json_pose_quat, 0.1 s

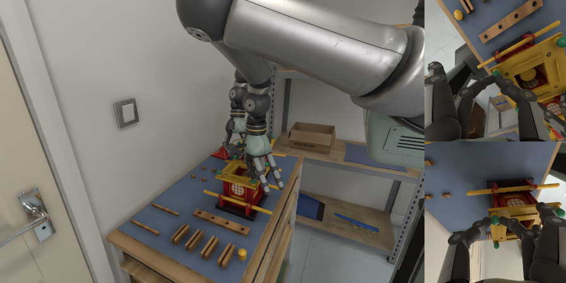R 518 -41 169, -8 31 -95, -100 -2 8, 11, tips 0 -16 144, 23 78 144, 0 13 146, -23 78 145. L 390 92 182, 0 0 -100, 82 -57 0, 0, tips 0 8 144, 23 -94 137, 0 -6 146, -23 -98 133. Base. Camera 188 670 556, 48 -79 -39, -86 -51 -5
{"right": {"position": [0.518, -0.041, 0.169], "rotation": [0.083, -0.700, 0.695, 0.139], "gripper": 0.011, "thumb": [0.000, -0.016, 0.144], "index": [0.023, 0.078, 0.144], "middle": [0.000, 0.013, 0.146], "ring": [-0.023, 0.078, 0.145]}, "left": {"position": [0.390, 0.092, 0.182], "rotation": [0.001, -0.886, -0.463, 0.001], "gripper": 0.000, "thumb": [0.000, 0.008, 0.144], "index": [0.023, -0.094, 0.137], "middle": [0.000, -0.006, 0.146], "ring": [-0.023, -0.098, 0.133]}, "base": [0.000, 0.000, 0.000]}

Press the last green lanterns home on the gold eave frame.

{"right": {"position": [0.518, -0.041, 0.163], "gripper": 0.001, "thumb": [0.000, 0.013, 0.128], "index": [0.023, 0.079, 0.145], "middle": [0.000, -0.027, 0.118]}, "left": {"position": [0.389, 0.092, 0.176], "rotation": [0.002, -0.886, -0.463, 0.002], "thumb": [0.000, 0.004, 0.142], "index": [0.023, -0.099, 0.133], "middle": [0.000, 0.002, 0.143], "ring": [-0.023, -0.099, 0.133]}}
